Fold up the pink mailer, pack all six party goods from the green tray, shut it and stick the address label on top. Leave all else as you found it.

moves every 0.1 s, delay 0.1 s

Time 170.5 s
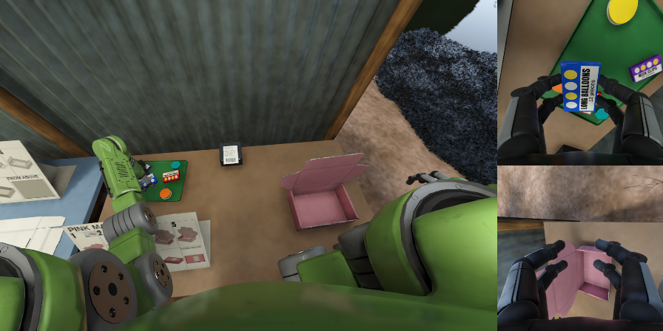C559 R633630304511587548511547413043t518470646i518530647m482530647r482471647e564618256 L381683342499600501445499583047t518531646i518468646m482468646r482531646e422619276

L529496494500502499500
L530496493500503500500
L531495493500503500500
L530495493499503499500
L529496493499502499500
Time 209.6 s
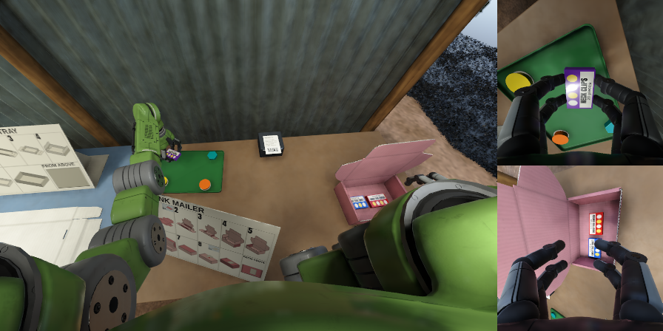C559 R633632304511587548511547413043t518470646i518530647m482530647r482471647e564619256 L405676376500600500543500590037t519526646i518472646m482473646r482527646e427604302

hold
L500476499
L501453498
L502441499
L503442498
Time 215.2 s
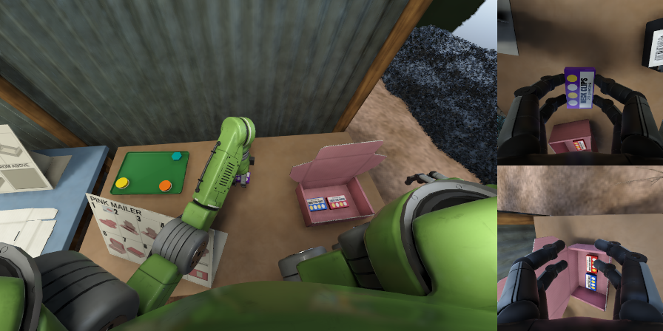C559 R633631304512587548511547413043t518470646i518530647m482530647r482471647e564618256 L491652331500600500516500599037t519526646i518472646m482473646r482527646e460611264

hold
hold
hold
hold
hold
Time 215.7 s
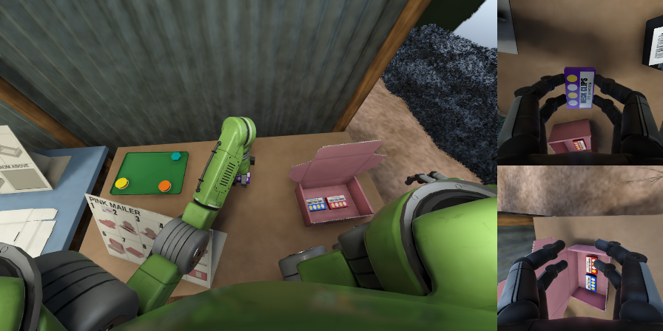C559 R633631304511587548511547413043t518470646i518530647m482530647r482471647e563618256 L491652331499600500516500599037t519526646i518472646m482473646r482526646e459611264

R500501499 L500501499
R500507499e501507500 L500506499e500507500
R500513499e500514500 L500513499e500514500
R499515499e500517500 L499517499e500517500
R498511499e500513500 L499512499e500513500
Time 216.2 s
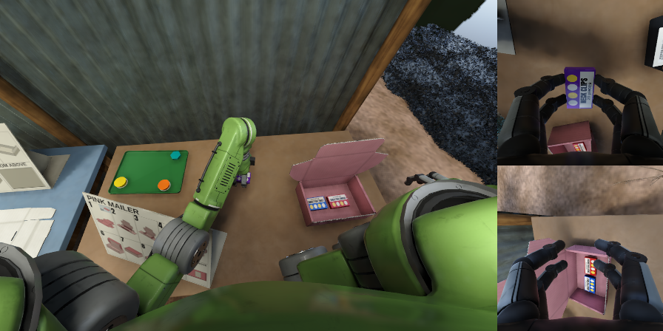C559 R633632304511587548511547413043t518470646i518530647m482530647r482471647e563618256 L491652331499600500516500599037t519526646i518472646m482473646r482526646e459610264

hold
hold
hold
hold
L499500499
L505501496
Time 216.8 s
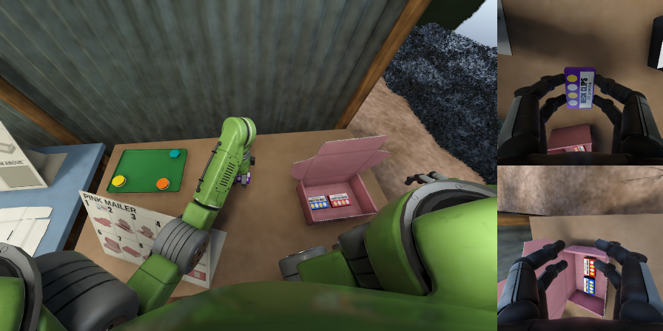C559 R633631304511587548511547413043t518470646i518530647m482530647r482471647e563619256 L491652331499600500516500599037t519526646i518472646m482473646r482526646e459611264

L522503487500498500500
L539505478500496500500
L547506474500495500500
L548507473499495500500
L547508473499496500500
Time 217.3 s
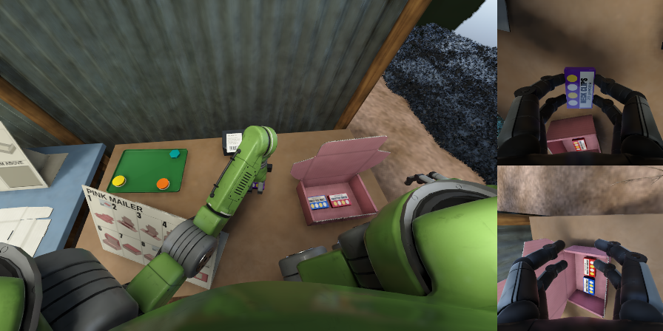C559 R633632304511587548511547413043t518470646i518530647m482530647r482471647e563619256 L507654323499600501510499599037t519526646i518472646m482473646r482526646e463613263

L546510474499496500500
L499501501499500500500
hold
hold
R500500502
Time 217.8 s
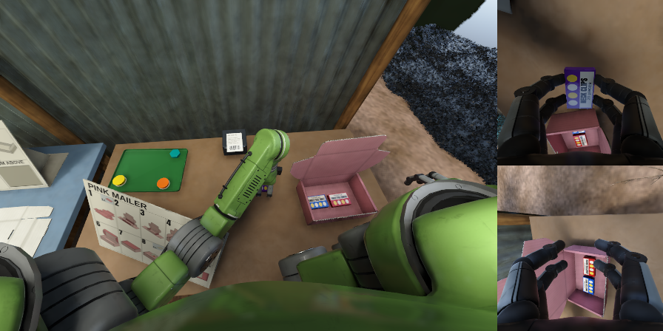C559 R633631304511587549511548413043t518470646i518530647m482530647r482471647e564619257 L512653322500600502509498600037t519526646i518472646m482473646r482526646e466613264

hold
L499499501500500500500
L499495500
L499494499
L499494498
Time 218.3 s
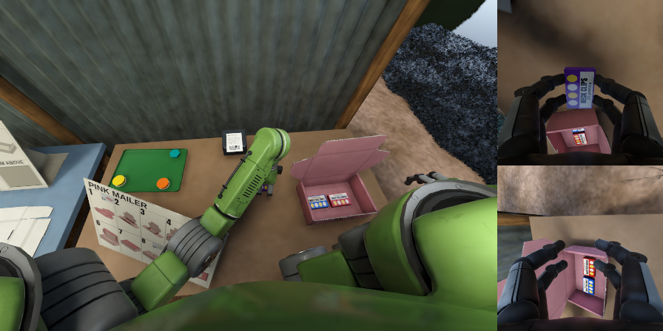C559 R633632304511587549511548413043t518470646i518530647m482530647r482471647e563619257 L513651321500600502509498600037t519526646i518472646m482473646r482526646e466612264

hold
hold
hold
hold
L499500499
hold
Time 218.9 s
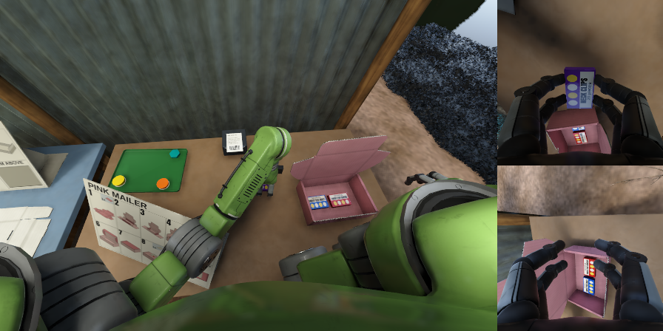C559 R633631304511587548511547413043t518470646i518530647m482530647r482471647e563619256 L513650321500600502509498600037t519526646i518472646m482473646r482526646e466611263

L499500500
hold
hold
hold
hold
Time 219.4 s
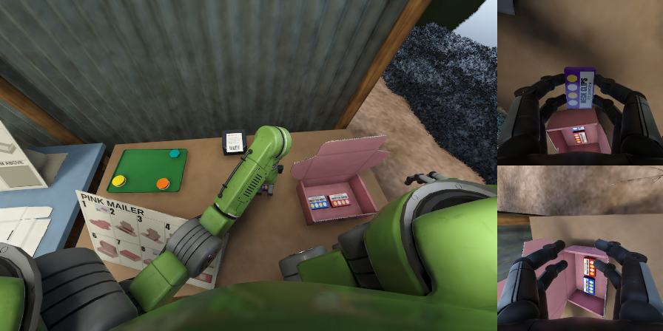C559 R633632304511587548511547413043t518470646i518530647m482530647r482471647e564619256 L513650321500600502509498600037t519526646i518472646m482473646r482526646e466611263

R499499499 L499499499
R499494499e500495500 L500495499i501537483m501536484r501466486e500495499
R499487499e500487500 L500487499e500488500
R500479499e501480500 L500479499e500480500
R499473499e501476500 L499473499e500475500
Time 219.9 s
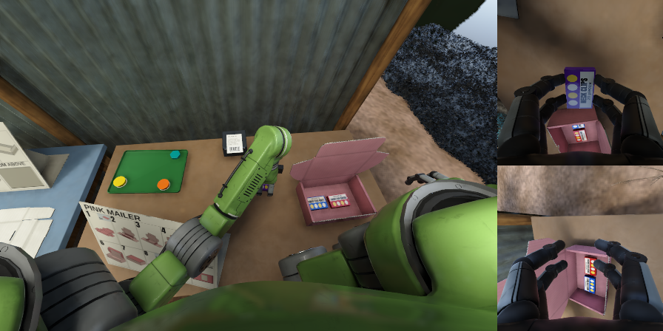C559 R633631304511587548511547413043t518470646i518530647m482530647r482471647e563620256 L513649321500600502509499600037t519526646i518472646m482473646r482527646e466612263

R499471498e501474500 L498472498e500474500
R499474498e501475500 L498474498e500476500
R499477499e500477500 L499477499e500477500
R499476499e500477500 L500476500e500477500
R499476499e500477500 L500476499e500477500
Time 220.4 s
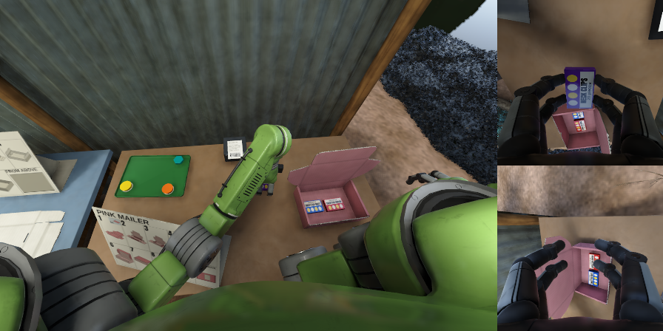C559 R633630304511587548511547413043t518470646i518530647m482530647r482471647e564619256 L513648321500600502509498600037t519526646i518472646m482473646r482527646e466611263

R499477499e500478500 L499477499e500478500
R499481499e499480500 L499481499e500480499
R499487499e499485500 L499488499e499486499
hold
hold
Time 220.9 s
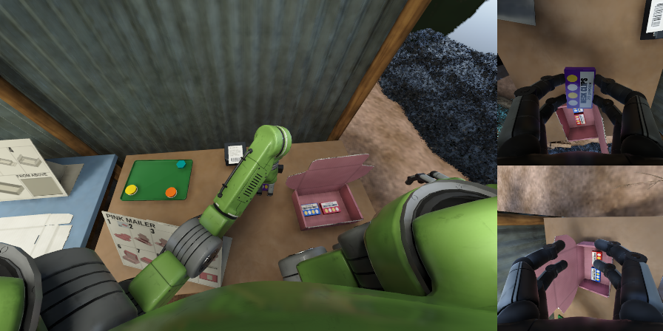C559 R633631304511587548511547413043t518470646i518530647m482530647r482471647e563618256 L513649321500600502509498600037t519526646i518472646m482473646r482527646e466611263

L499499499
hold
hold
L509507482500494500500e500502491
L519514466500488499500
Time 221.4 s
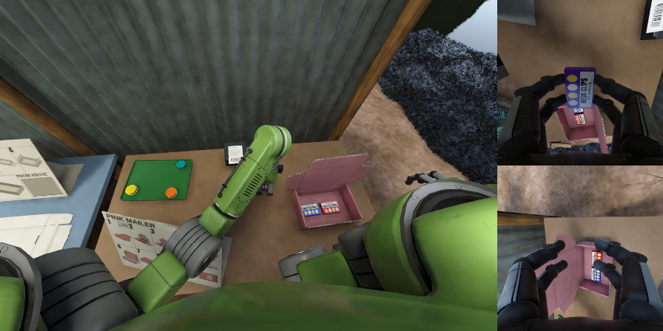C559 R633631304511587548511547413043t518470646i518530647m482530647r482471647e563618256 L513649320500600502508498600037t519526646i518472646m482473646r482527646e466610263

L524517458499485499500
L522516461499486499500
L514510475499491500500
L505504490
hold
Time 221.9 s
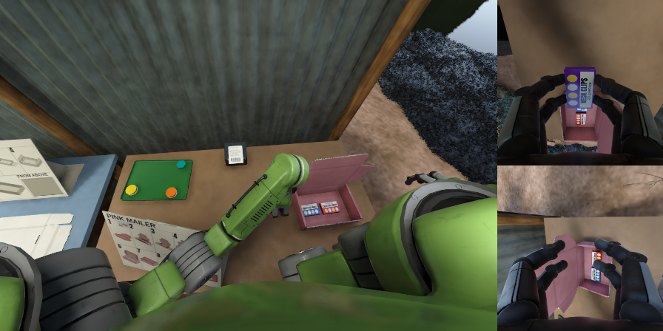C559 R633631304511587548511547413043t518470646i518530647m482530647r482471647e563618257 L522657304500600501487499599037t519526646i518472646m482473646r482527646e466617256

hold
hold
hold
B500497500
B501490500
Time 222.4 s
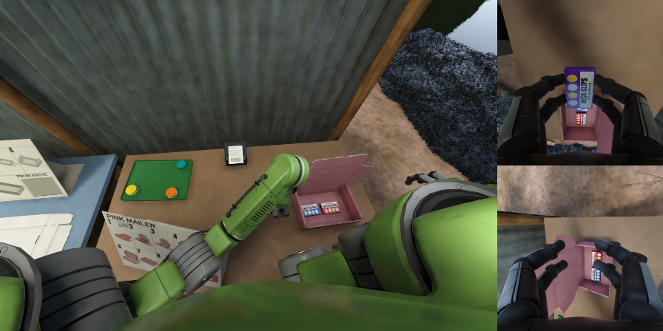C559 R633631304511587548511547413043t518470646i518530647m482530647r482471647e563618256 L523657304500600500487500599037t519526646i518472646m482473646r482527646e466617256

B501479500
B502468499
B502458499
Lt499476490i501536483m501535484r501466486 B503451499
B503447499
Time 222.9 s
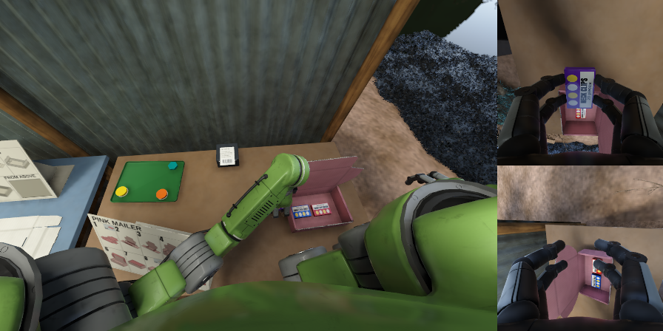C559 R634631304512587548511547413043t518470646i518530647m482530647r482471647e563618256 L524657304500600500487500599037t519526646i518473646m482473646r482527646e466617256

B504446499
B503448500
B503452500
B502458499
B502467499
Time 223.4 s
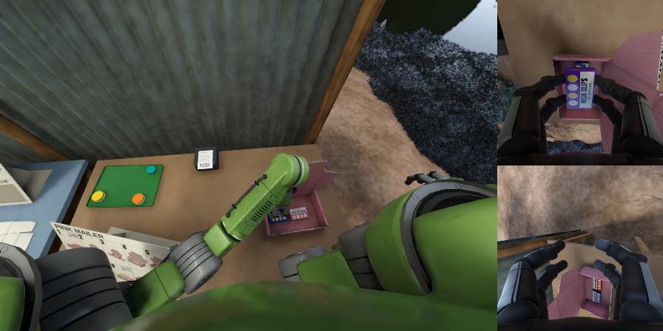C559 R632631304511587548511547413043t518470646i518530647m482530647r482471647e560618255 L522657304500600500487500599037t518526646i518473646m482473646r482527646e463617255

B502477500
B501488500
hold
hold
L497499498
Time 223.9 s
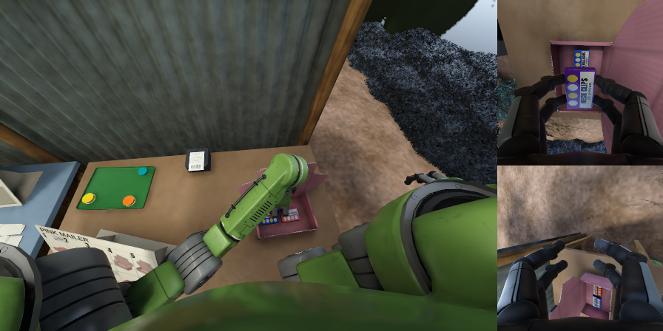C559 R632631304511587548511547413043t518470646i518530647m482530647r482471647e562618256 L521657304500600500487500599037t518526646i518473646m482473646r482527646e465617255

hold
hold
hold
hold
hold
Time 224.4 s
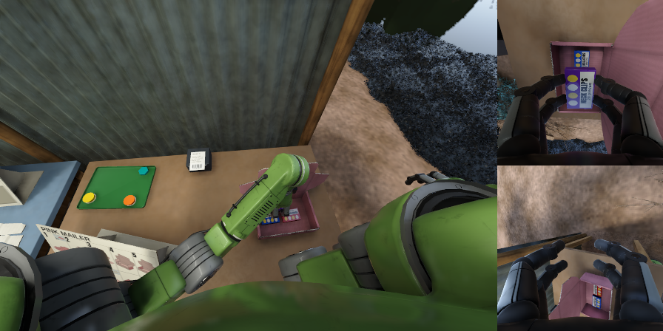C559 R633631304511587548511547413043t518470646i518530647m482530647r482471647e563618256 L522657304500600500487500599037t518526646i518473646m482473646r482527646e466617256

hold
L499519500
L502540502
L503551503
L503549503
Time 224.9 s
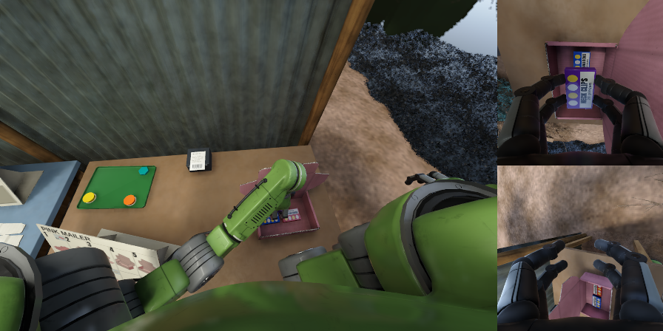C559 R633631304511587548511547413043t518470646i518530647m482530647r482471647e564618256 L523667305499600500487500599037t518526646i518473646m482473646r482527646e467621256

L501546502
L500543501
L499539500
L499537499
L499535499
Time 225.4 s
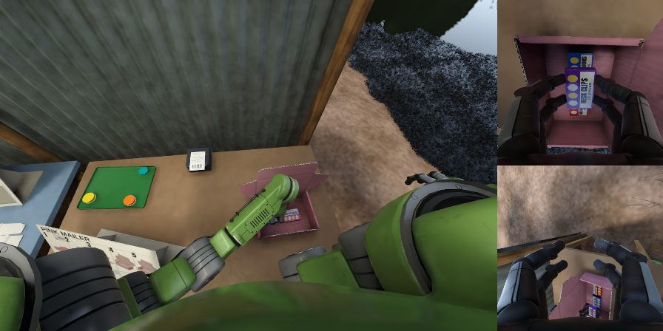C559 R633631304511587548511547413043t518470646i518530647m482530647r482471647e563618256 L524690305499600500487500599037t518526646i518473646m482473646r482527646e466631256

L500532500
L499525499
L499517499
L499509499
L499503499
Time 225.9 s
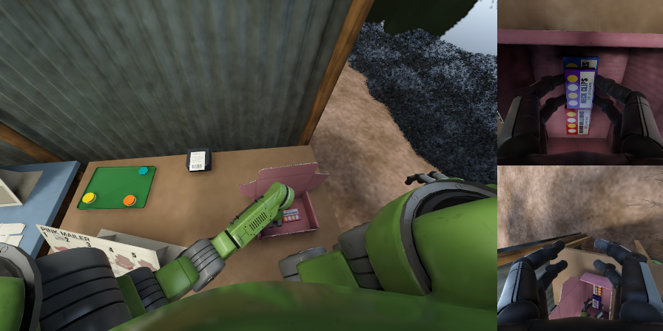C559 R633631304511587548511547413043t518470646i518530647m482530647r482471647e563618256 L524704305500600500487500599037t518526646i518473646m482473646r482527646e466634255

hold
hold
Lt500481493i500528489m500527490r500473491
Lt500493498i500510498m500510498r500491498
Lt500501500i500499500m500499500r500501500
Lt500501500i500499500m500499500
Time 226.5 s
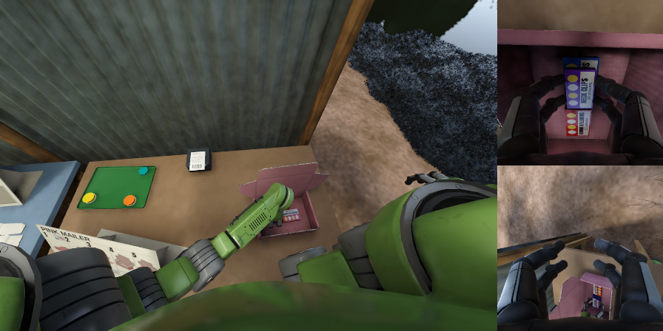C559 R633631304511587548511547413043t518470646i518530647m482530647r482471647e563618256 L524704305500600500487500599038t518527646i518473646m482473646r482527646e466635255

Lt500501500i500499500m500499500r500501500
Lt500501500i500499500m500499500r500501500
Lt500505500i500495500m500495500r500505500
Lt500510500i500490500m500490500r500510500
Lt500508500i500492500m500492500r500508500
Li500496500
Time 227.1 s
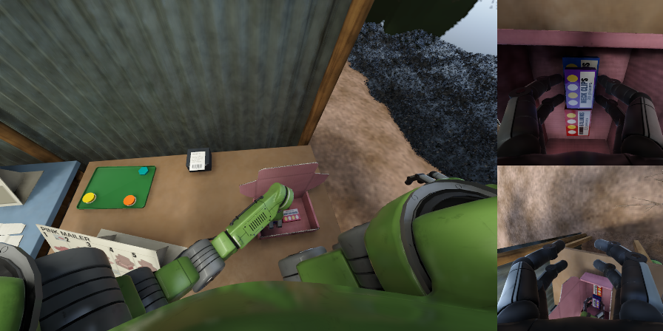C559 R633631304511587548511547413043t518470646i518530647m482530647r482471647e563618256 L524704305500600500487500599056t518536646i518464646m482464646r482536646e466635255

L499497499m500499500
L499481499
L499463500
L498452499
L493453498500498500500
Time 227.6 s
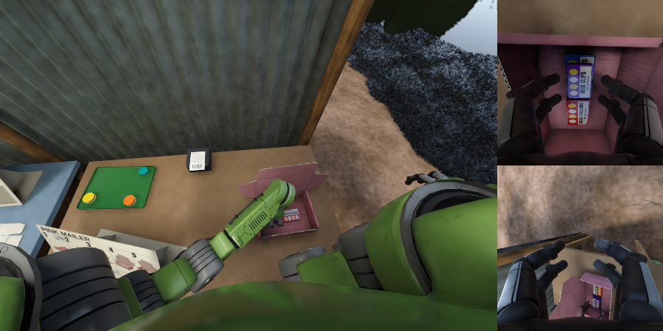C559 R633631304511587548511547413043t518470646i518530647m482530647r482471647e563618256 L524694306500600501487499599061t518539646i518462646m482462646r482538646e465633255

L475466496499494500500
L457481493499489500500
L445492491499486501500
L441496491500486501500
Re500501500 L440498492500486501500e471497471
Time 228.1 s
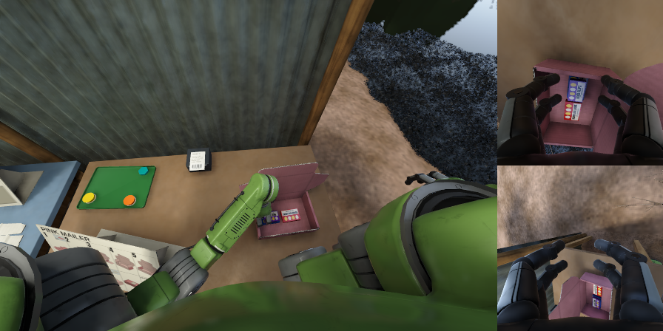C559 R633631304511587548511547413043t518470646i518530647m482530647r482471647e563618256 L506681303501600500472500596061t518539646i518462646m482462646r482538646e455632248

L441498494499485501500
L444494505499486501500
L448490518500488501500
L455485531500490501500
L462483540500492501500
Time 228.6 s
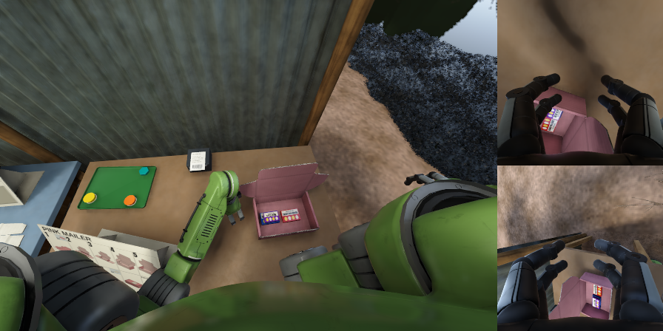C559 R633632304511587549511548413043t518470646i518530647m482530647r482471647e564619257 L478679307501600500450500587061t518539646i518462646m482462646r482538646e446631238

L466481545500493501500
L468480546500494501500
L468480546500494501500
L468479546501494501500
L468479545501494501500
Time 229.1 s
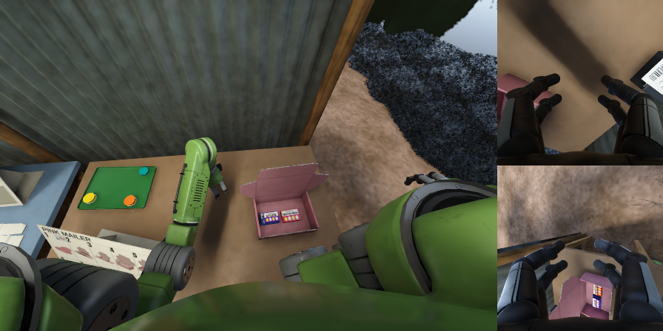C559 R633632304511587548511547413043t518470646i518530647m482530647r482471647e564619256 L462669330501600499441501580061t518539646i518462646m482462646r482538646e449626254

L468479545501494501500
L467480545501494501500
L467480544501494500500
L464481542501493500500
L460484538501492501500
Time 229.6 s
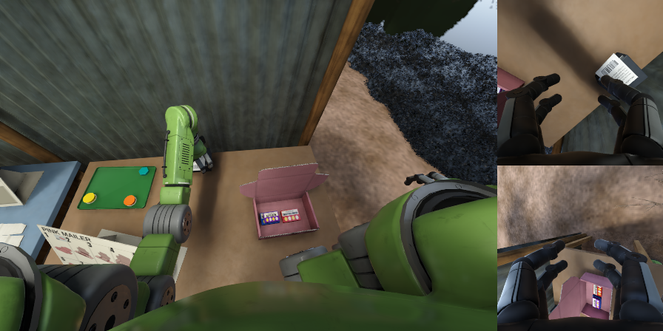C559 R633632304511587548511547413043t518470646i518530647m482530647r482471647e564619256 L445659354501600499432501574061t518539646i518462646m482462646r482538646e446616277

L453489530501490501500
L447495519501488500500
L444503504501486500500
L444510492501486500500
L446516481501487501500
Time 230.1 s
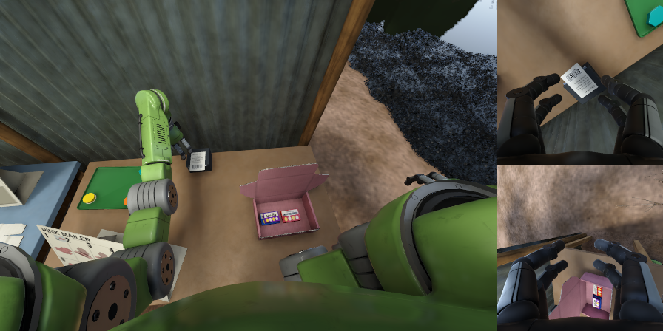C559 R633632304511587548511547413043t518470646i518530647m482530647r482471647e564619255 L420657365501600499419501558061t518539646i518462646m482462646r482538646e436609291

L449518475501487501500
L451520472501487501500
L452519472500487500500
L453519472500487500500
L452520472500487501500
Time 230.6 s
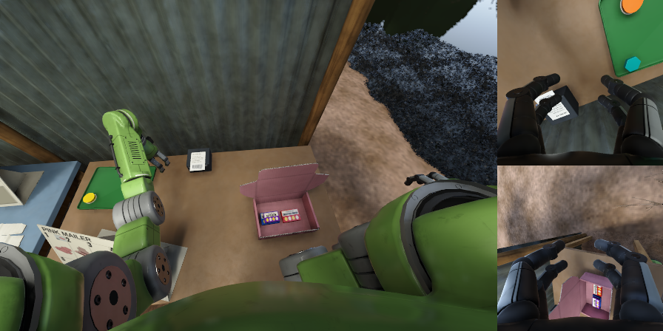C559 R633632304511587548511547413043t518470646i518530647m482530647r482471647e564619256 L394667353501600500407501538061t518539646i518462646m482462646r482538646e426616284

L452520472500488501500
L453519472500488501500
L453519471500487501500
L453519472500487500500
L453520472500488500500
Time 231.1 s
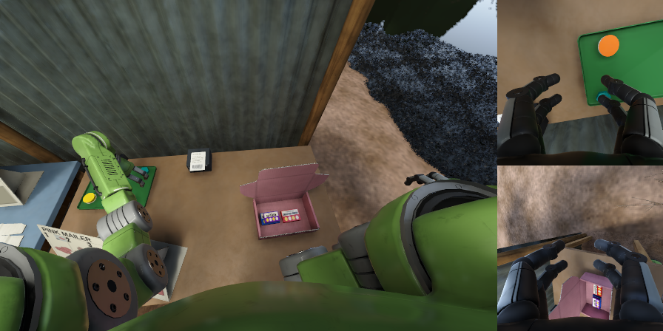C559 R633632304511587548511547413043t518470646i518530647m482530647r482471647e564619256 L369677339501600500401501516061t518539646i518462646m482462646r482538646e417620278

L455523474500488501500
L466534479500491501500
L479541487500494501500
R501500499 L491529493
L497510498
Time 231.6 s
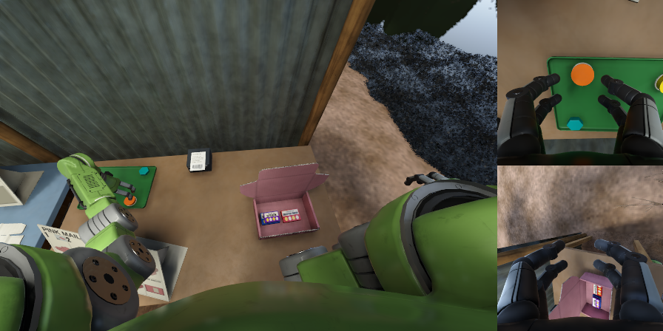C559 R633632304511587549511547413043t518470646i518530647m482530647r482471647e564619256 L352694329501600499400501500061t518539646i518462646m482462646r482539646e407620277

hold
hold
hold
hold
L501500500
hold
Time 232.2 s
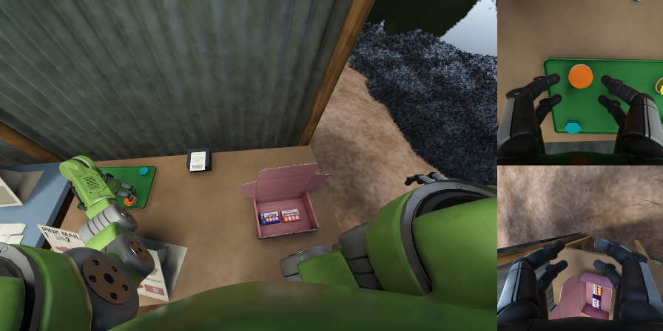C559 R633632304511587548511547413043t518470646i518530647m482530647r482471647e564619256 L351695329500600500400500500061t518539646i518462646m482462646r482538646e406621276

hold
L501499499
hold
hold
L500512499
L500523499
